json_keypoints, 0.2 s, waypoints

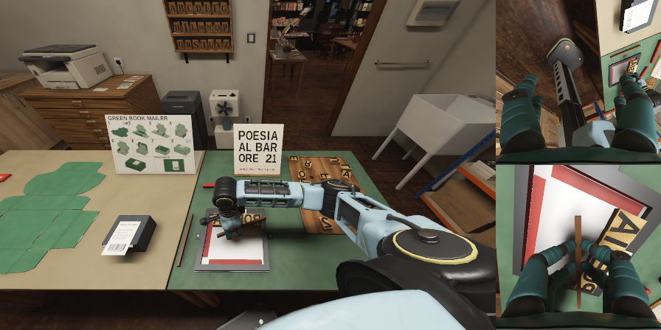R 394 -93 64, -1 0 -100, 100 -6 -1, 3, tips 19 -9 130, 19 10 130, -19 10 130, -19 -9 130. L 245 434 349, 0 -39 -92, 72 -64 27, 112, tips 19 66 131, 19 -66 131, -19 -66 131, -19 66 131. Base. Camera 127 -33 654, 65 -30 -70, -42 -91 0
{"right": {"points": [395.5, -92.4, 183.6, 382.4, -92.0, 63.8, 405.2, -93.3, 63.5], "thumb": [18.6, -9.5, 130.3], "index": [18.6, 9.6, 130.3], "middle": [-18.6, 9.7, 130.3], "ring": [-18.6, -9.3, 130.3]}, "left": {"points": [245.4, 480.5, 459.5, 292.5, 391.5, 366.8, 197.9, 475.9, 331.3], "thumb": [18.6, 66.1, 131.0], "index": [18.6, -66.1, 131.0], "middle": [-18.6, -66.1, 131.0], "ring": [-18.6, 66.1, 131.0]}, "base": [0.0, 0.0, 0.000]}

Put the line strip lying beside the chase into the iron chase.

{"right": {"points": [406.4, -68.0, 177.1, 396.2, -65.5, 57.2, 415.7, -70.1, 57.1], "thumb": [18.6, -1.4, 127.2], "index": [18.6, -3.3, 124.0], "middle": [-18.6, -3.1, 124.0], "ring": [-18.6, 3.3, 124.0]}, "left": {"points": [245.6, 480.5, 459.4, 292.2, 390.9, 367.0, 198.4, 476.1, 331.1]}, "base": [0.1, -0.1, 0.000]}
